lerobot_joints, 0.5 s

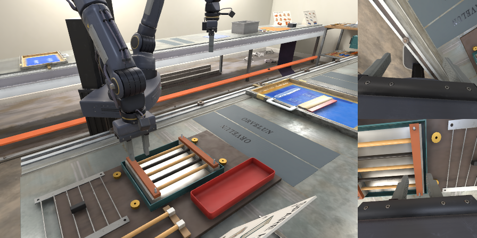R joints 75 17 18 106 -23 42 5, 238 -549 136, 0 0 -100, -75 -66 0, 36. L joints -33 27 -6 88 -16 75 33, 442 57 330, 0 0 -100, 0 -100 0, 110. Torso joints 591. Base. Camera 440 -1064 544, -13 87 -48, 99 13 -3
{"right_j1.pos": 75.3, "right_j2.pos": 17.2, "right_j3.pos": 17.9, "right_j4.pos": 106.4, "right_j5.pos": -23.4, "right_j6.pos": 41.9, "right_j7.pos": 5.0, "right_grip.pos": 33, "left_j1.pos": -33.3, "left_j2.pos": 27.2, "left_j3.pos": -5.6, "left_j4.pos": 87.9, "left_j5.pos": -15.6, "left_j6.pos": 75.3, "left_j7.pos": 33.5, "left_grip.pos": 100, "t1.pos": 590.7, "forward.pos": 0.0, "left.pos": 0.0, "turn_left.pos": 0.0}

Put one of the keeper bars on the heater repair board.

{"right_j1.pos": 73.0, "right_j2.pos": 25.3, "right_j3.pos": 13.7, "right_j4.pos": 106.8, "right_j5.pos": -28.2, "right_j6.pos": 33.7, "right_j7.pos": 9.5, "right_grip.pos": 33, "left_j1.pos": -33.3, "left_j2.pos": 27.2, "left_j3.pos": -5.6, "left_j4.pos": 87.9, "left_j5.pos": -15.6, "left_j6.pos": 75.3, "left_j7.pos": 33.5, "left_grip.pos": 100, "t1.pos": 590.7, "forward.pos": 0.1, "left.pos": 0.0, "turn_left.pos": 0.0}
